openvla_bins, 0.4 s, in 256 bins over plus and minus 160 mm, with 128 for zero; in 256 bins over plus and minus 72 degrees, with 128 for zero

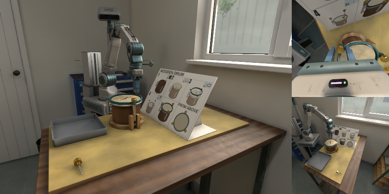R -55 -39 948, -1 96 27, 32 26 -91, 34. Base. Camera 1252, 0 -96 -27

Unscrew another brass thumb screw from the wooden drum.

128 128 128 128 184 144 31 128 128 128
